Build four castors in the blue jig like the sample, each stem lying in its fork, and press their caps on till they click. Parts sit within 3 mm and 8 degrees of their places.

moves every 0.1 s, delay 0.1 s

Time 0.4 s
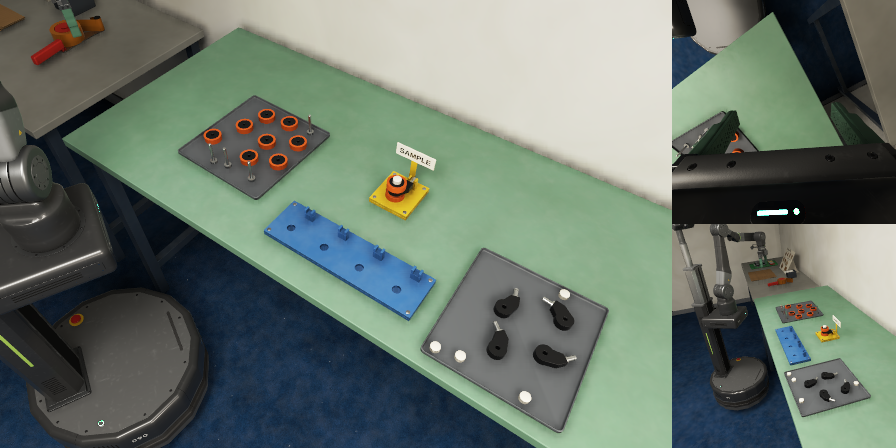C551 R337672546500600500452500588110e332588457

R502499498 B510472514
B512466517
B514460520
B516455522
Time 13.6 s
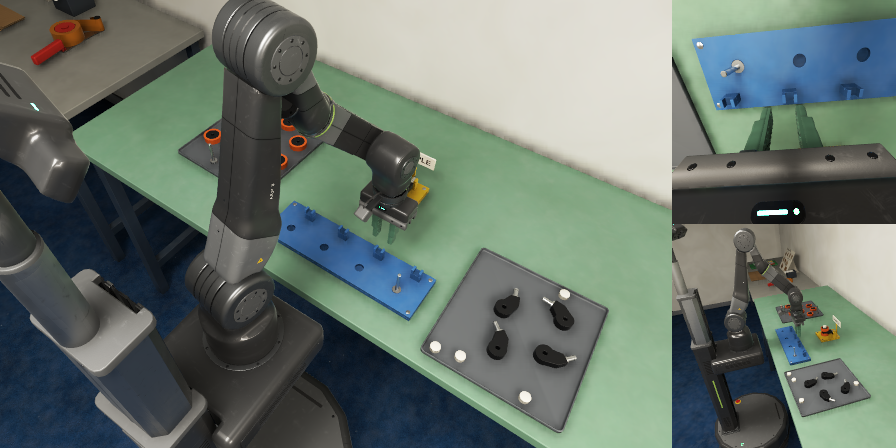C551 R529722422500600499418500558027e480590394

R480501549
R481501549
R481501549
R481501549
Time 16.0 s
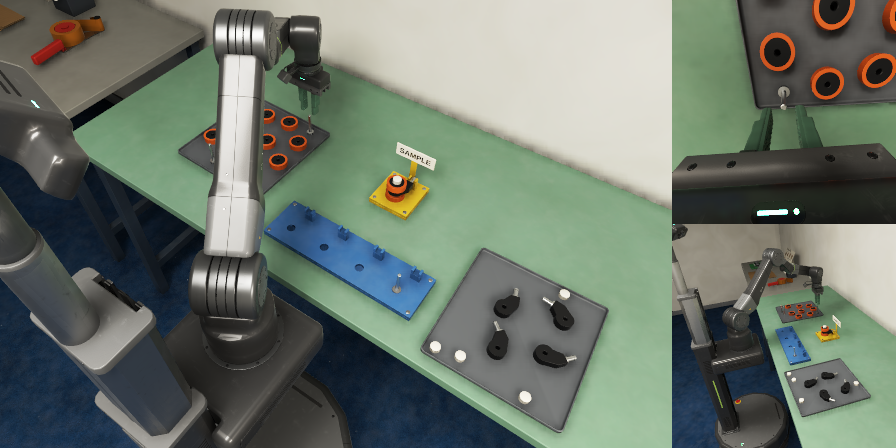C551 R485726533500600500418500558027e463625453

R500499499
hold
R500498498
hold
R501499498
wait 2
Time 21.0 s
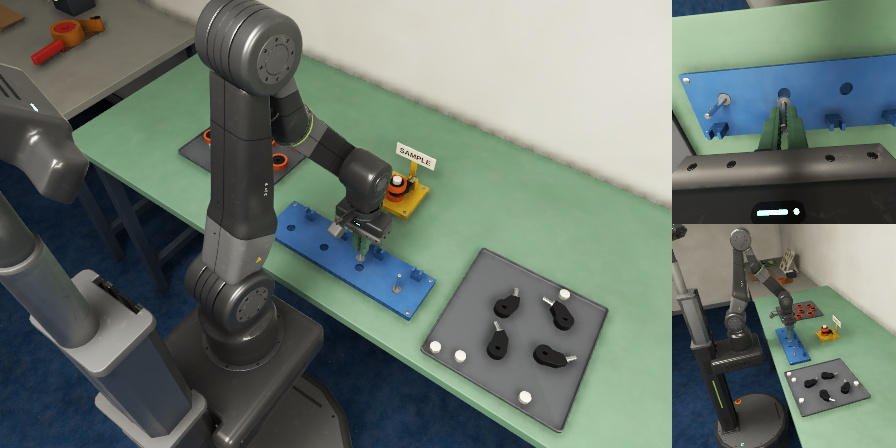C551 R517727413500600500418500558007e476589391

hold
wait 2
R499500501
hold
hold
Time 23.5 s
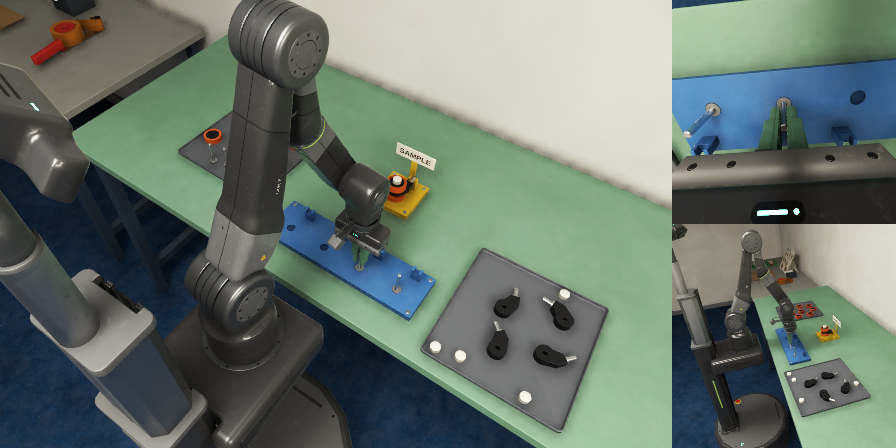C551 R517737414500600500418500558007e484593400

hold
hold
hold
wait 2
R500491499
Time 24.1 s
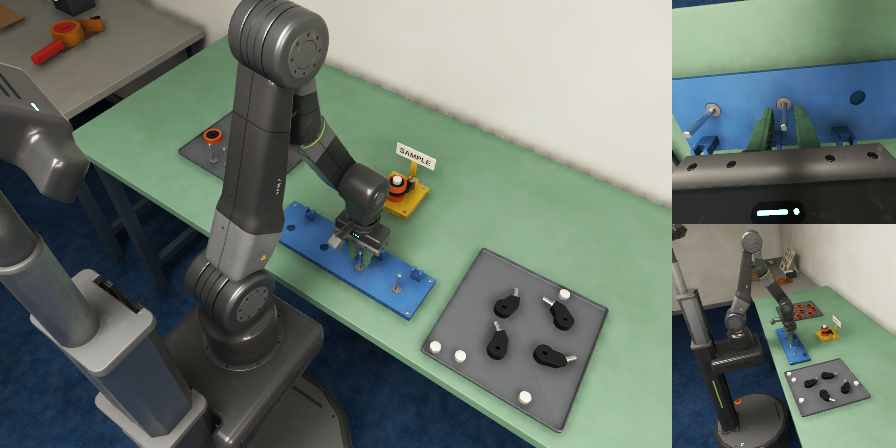C551 R517737414500600500418500558024e484593400

R499481500
R495471504
R489467510500500500503
R477475521
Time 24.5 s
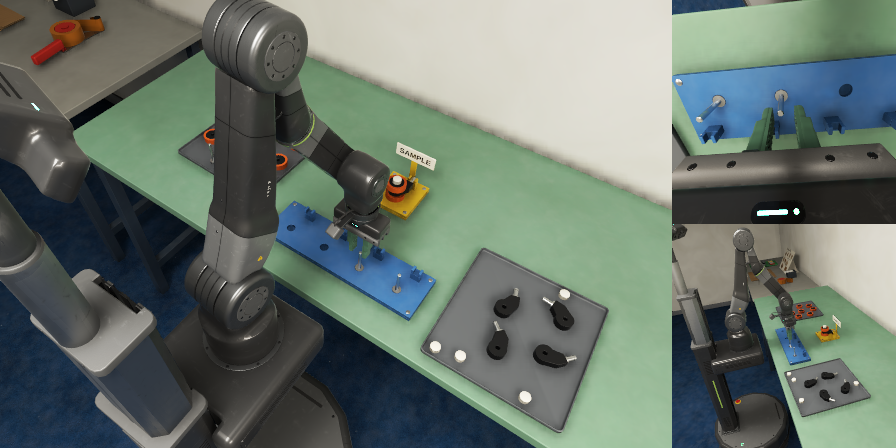C551 R515726416500600500418500558024e473588390

R467487532
R463495537
R462499537
R462501537
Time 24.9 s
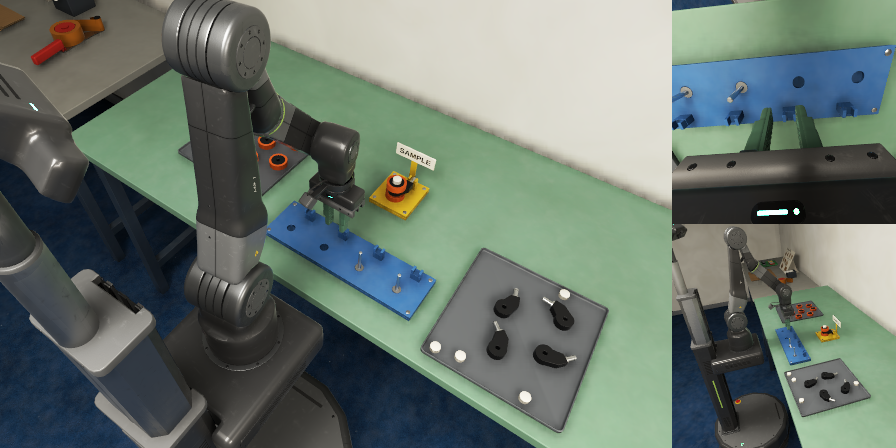C551 R502722429500600500418501558027e467587390

R462501537
R462501537
R462501537
R462501537
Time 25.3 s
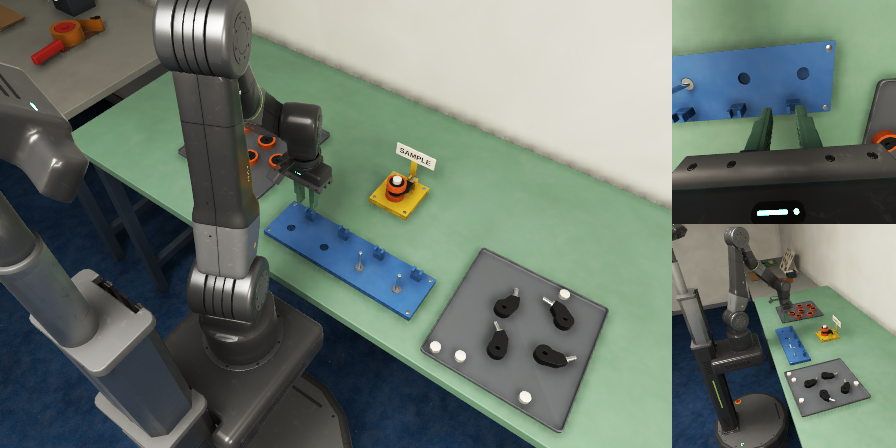C551 R483722447501600500418501558027e460589398

R462501537
R462502537
R462501538
R462501537
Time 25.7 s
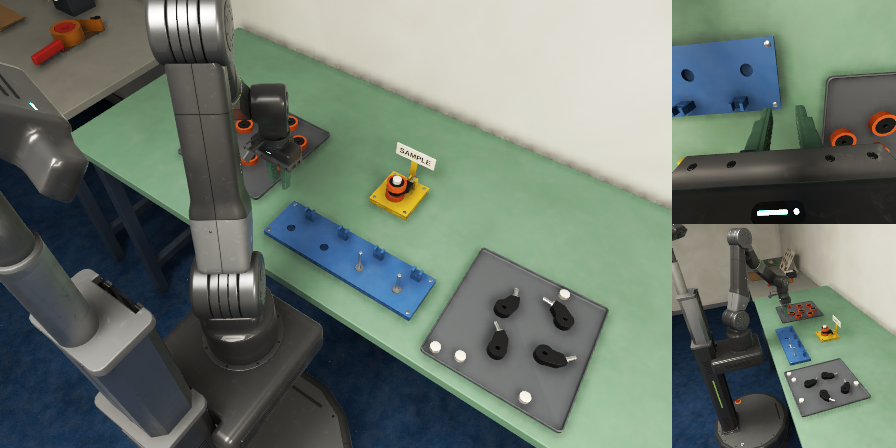C551 R468722461500600500418501558027e455591404

R462501537
R463501537
R463501537
R463501536
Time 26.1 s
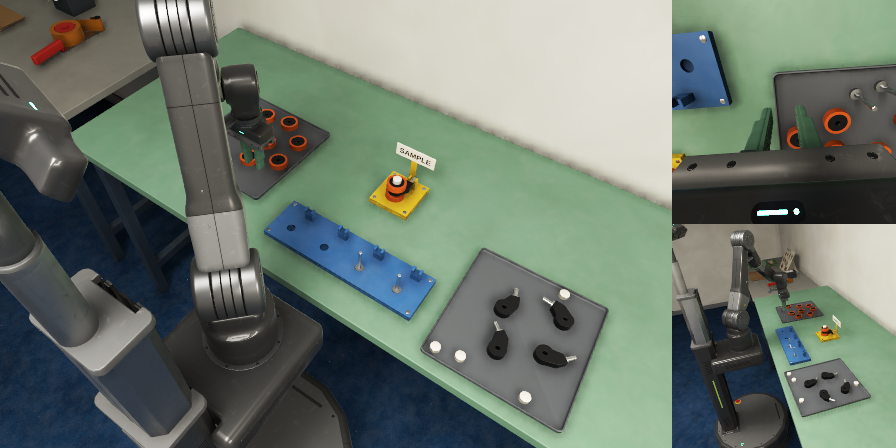C551 R449723480500600500418501558027e446597417

R463501535
R466502533
R470504529
R478506521
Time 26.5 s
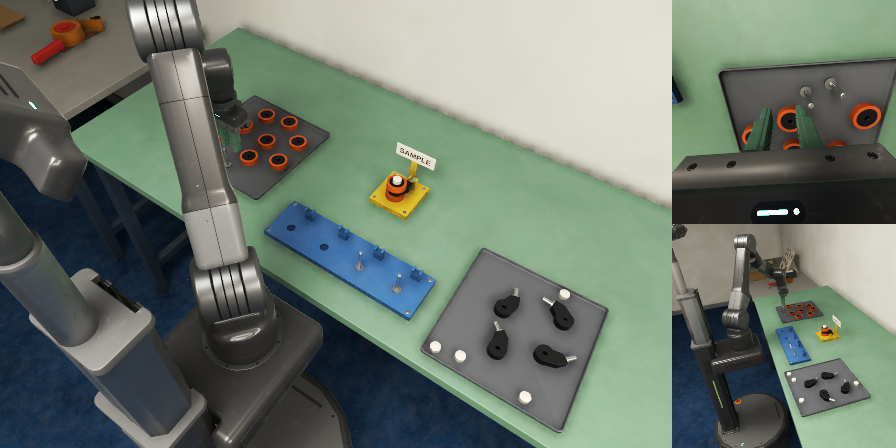C551 R435724493500600500418501558027e440601424

R487506512
R495504505
hold
hold
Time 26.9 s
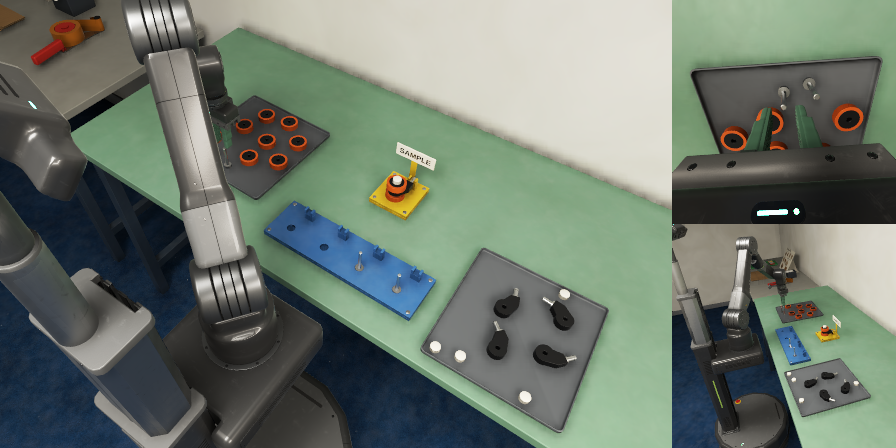C551 R430726498500600500418500558027e436606430

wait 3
R501498498
hold
R501499498
hold
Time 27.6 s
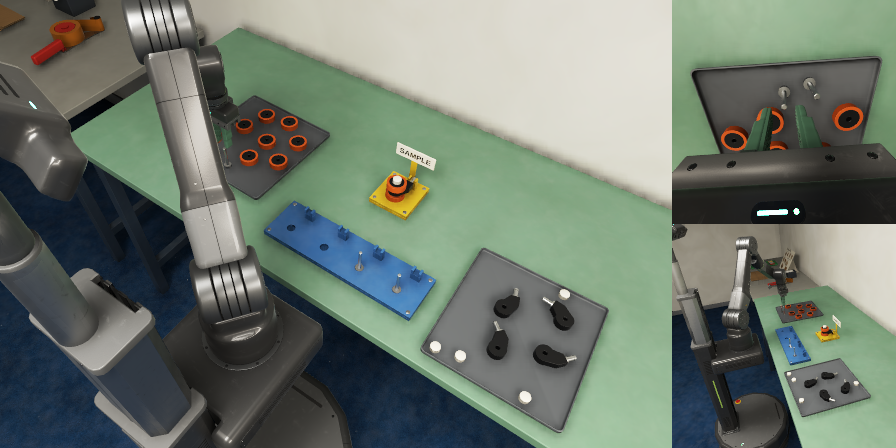C551 R430726498500600500418500558027e436605429

hold
R500507499
R500514499
R500520499
R500522498
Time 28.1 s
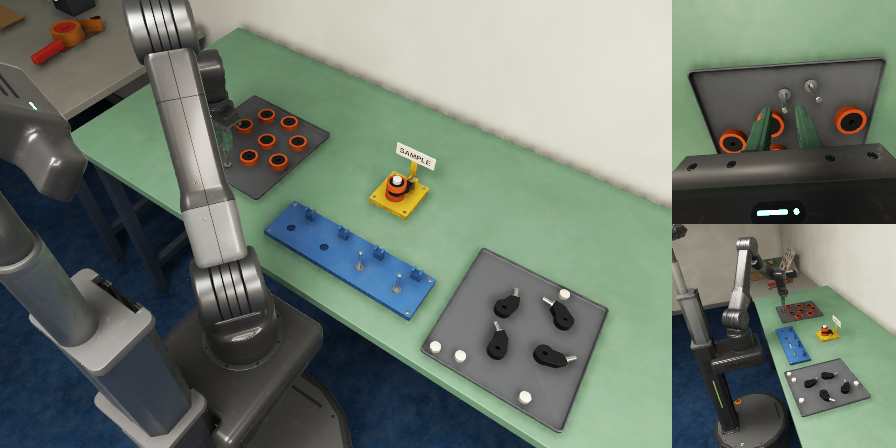C551 R430730498500600500418500558027e435608432

R501518498
R501510499501500500473
R501504499
R500501499500500500500
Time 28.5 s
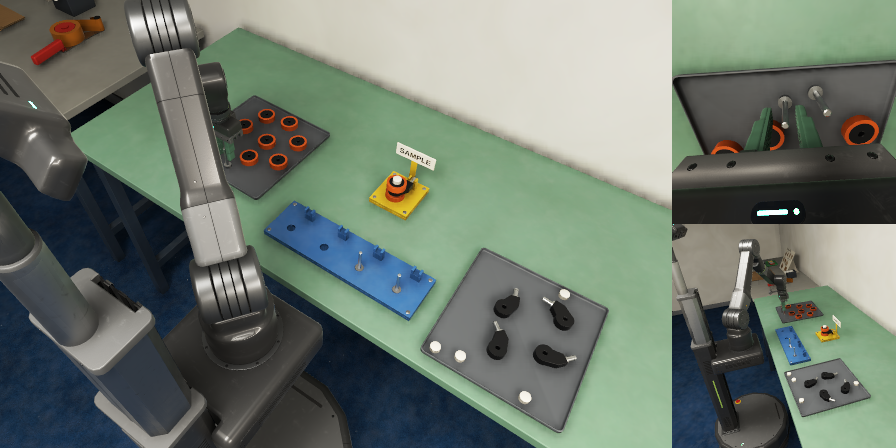C551 R430737498500600500418500558027e434610435

hold
hold
hold
hold
hold
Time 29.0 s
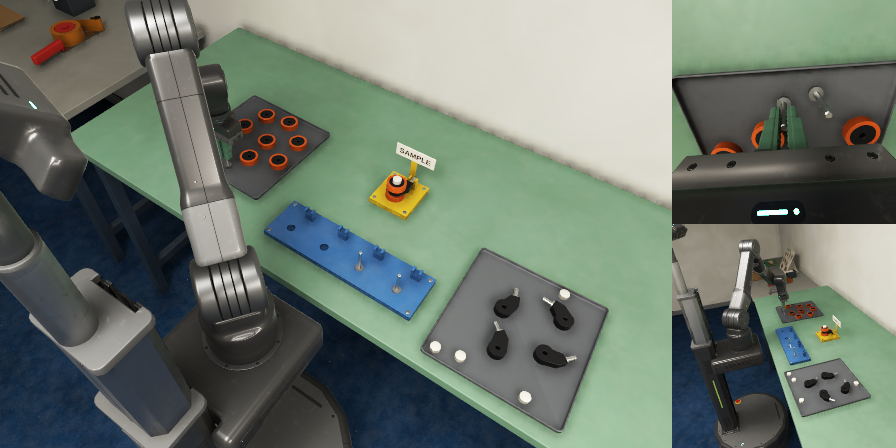C551 R430738498500600500418500558007e434610436

R500490499
R502480497
R512476487
R523478475
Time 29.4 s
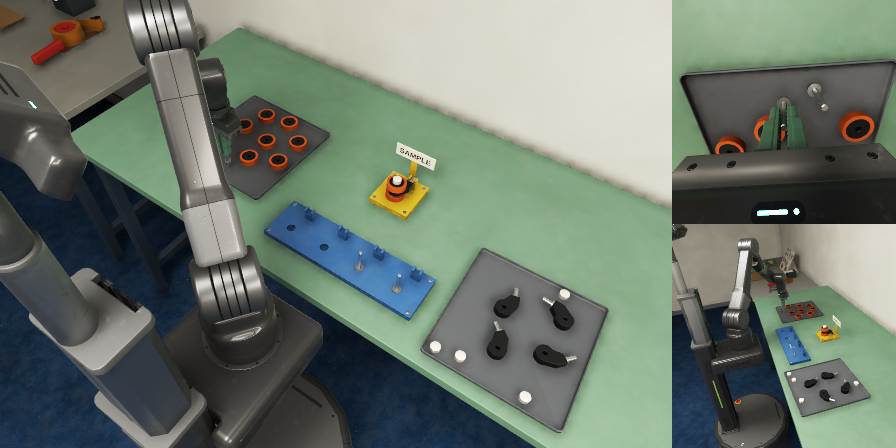C551 R431732497500600500418500557007e435608433

R532484465
R536491460
R538496459
R538497459
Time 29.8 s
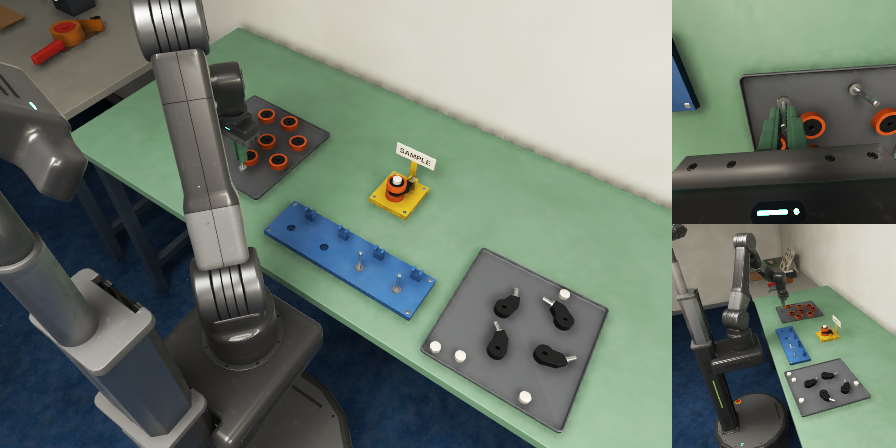C551 R447727480500600500418499558007e445598419

R538498459
R538498459
R539498458
R539498459
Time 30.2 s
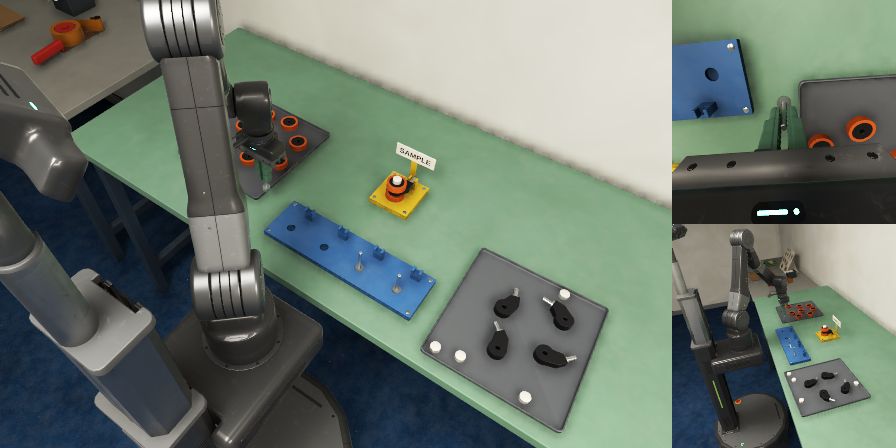C551 R464726462500600500418499558007e453592408

R538498459
R538498459
R538498459
R538499460
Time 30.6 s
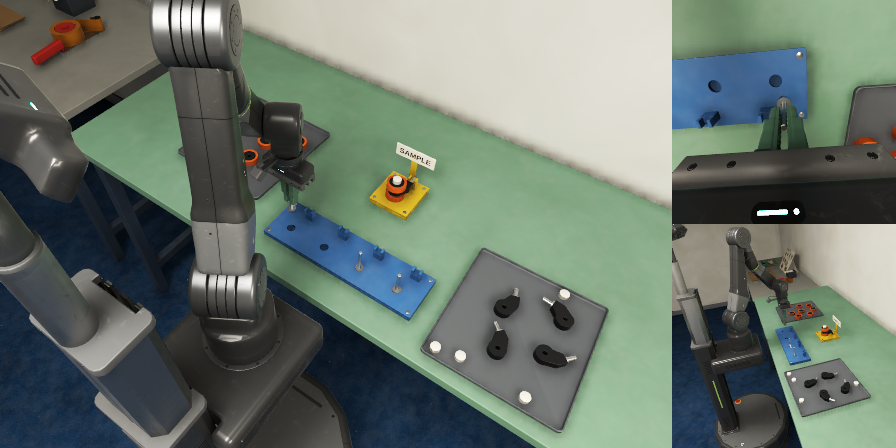C551 R479725446499600500418499558007e458590401

R536500461
R533502465
R524505475
R515506485
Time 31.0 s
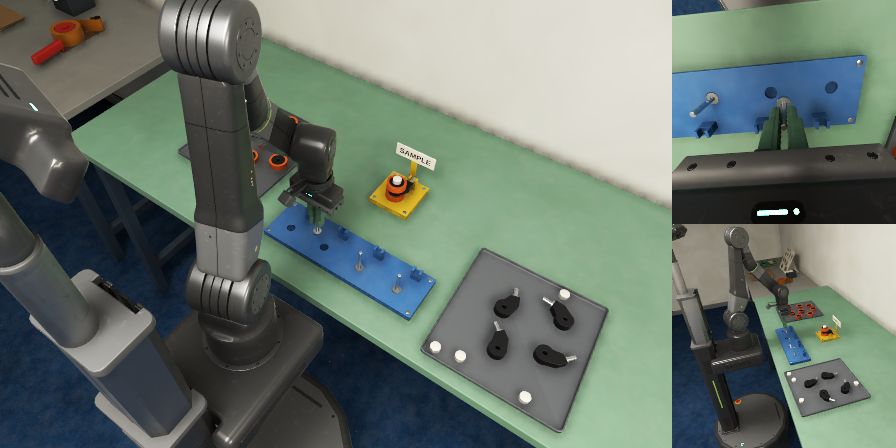C551 R495726429499600501418499558007e465588393

R507504493
hold
hold
hold
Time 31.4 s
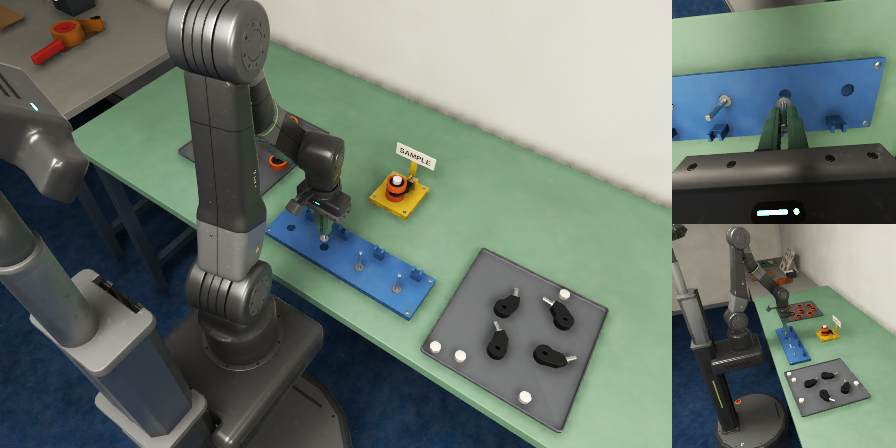C551 R497727428500600500418500558007e466588394

hold
R500500500
R500501501
hold
hold
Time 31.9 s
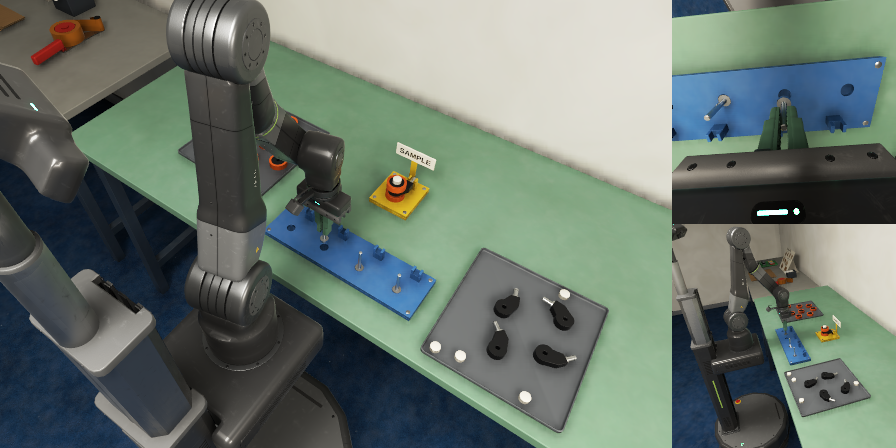C551 R497728428500600500418500558007e466588395

hold
R499506500
R499512500
R500514500
R500513500
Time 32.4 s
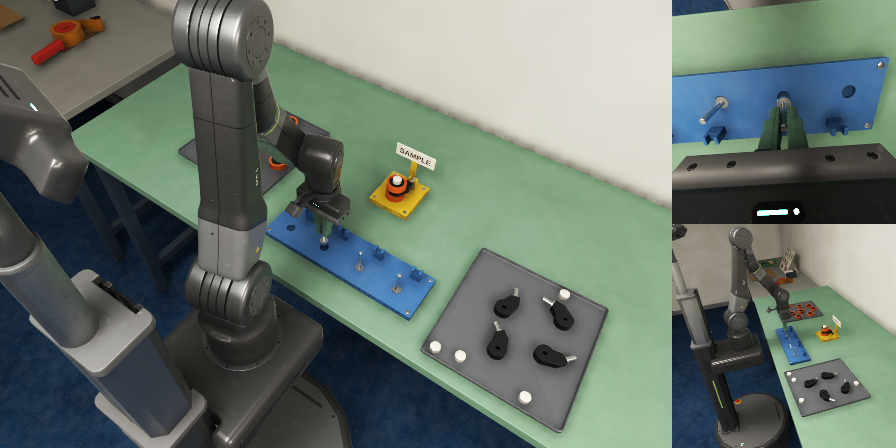C551 R496731428500600500418500558007e467589398

R500510500
R500507499
R500506499
R500505499
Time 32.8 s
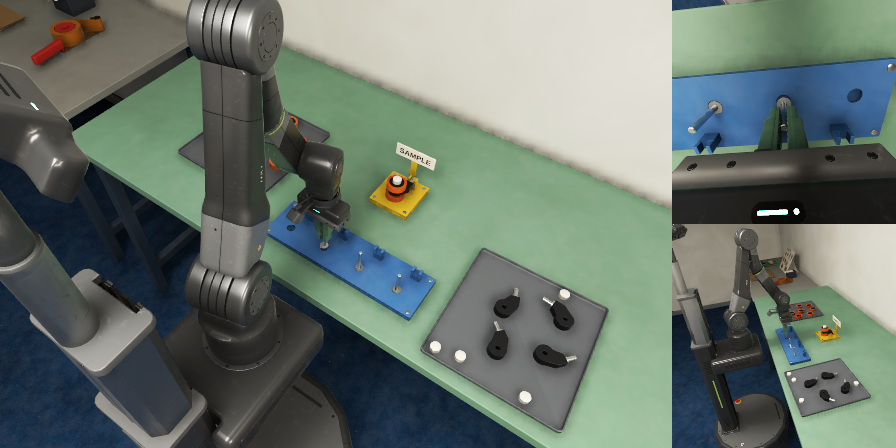C551 R497735428500600500418500558007e470591404

R500503500
hold
hold
R500500500500500500517
hold
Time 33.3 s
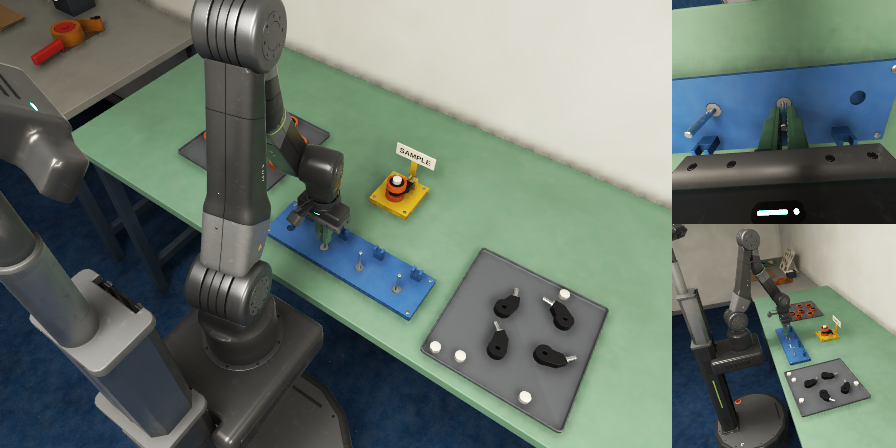C551 R497737428500600500418500558007e471592406

hold
hold
hold
hold
hold
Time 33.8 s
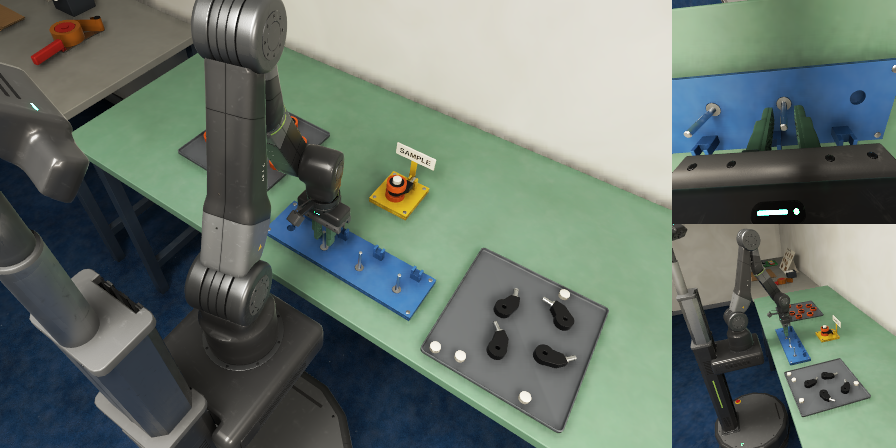C551 R497737428500600500418500558024e471592406

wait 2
R500491499
R499482500
R494474504
R488470510500500500503
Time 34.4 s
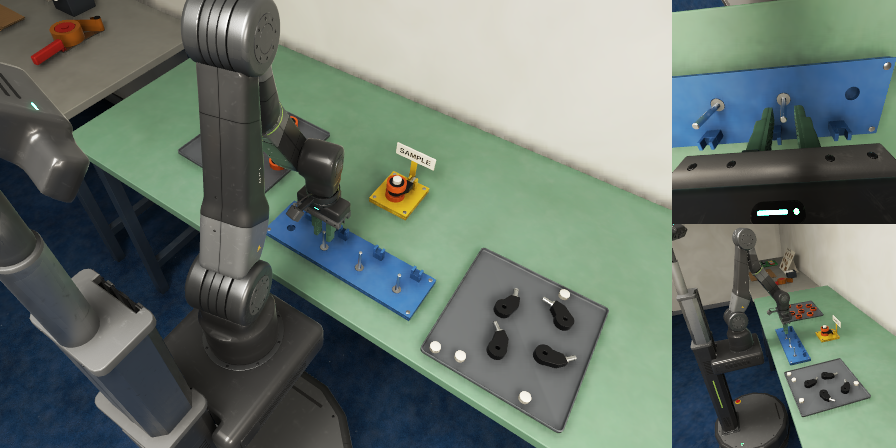C551 R496730429500600500418500558024e467589398

R478477521
R468489530
R464496536
R463499536500500500503
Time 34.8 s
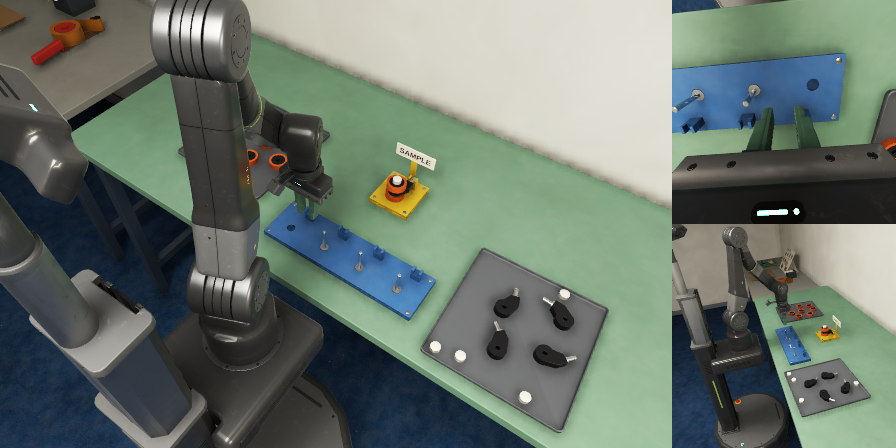C551 R483723441501600500418501558027e460588395

R463500536
R463500536
R463500536
R463501536
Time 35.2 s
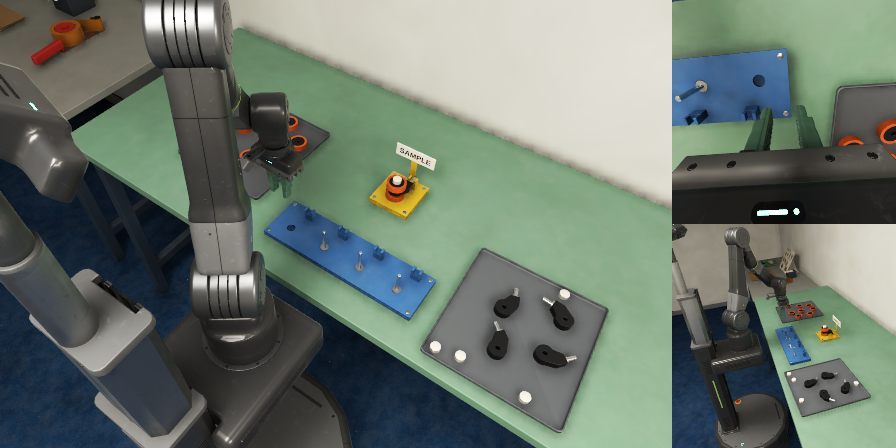C551 R467723457501600500418501558027e454590403

R463501536
R463500535
R463500535
R464500535
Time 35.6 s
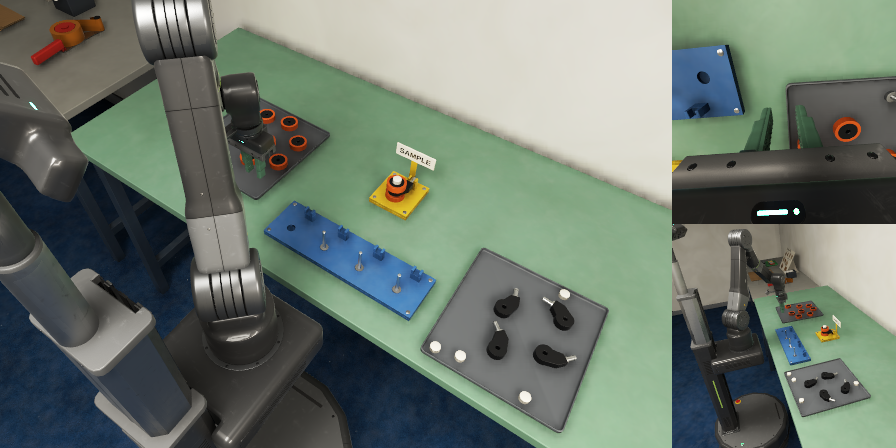C551 R452723471501600500418501558027e449593410

R464500535
R464500535
R464500535
R464500534
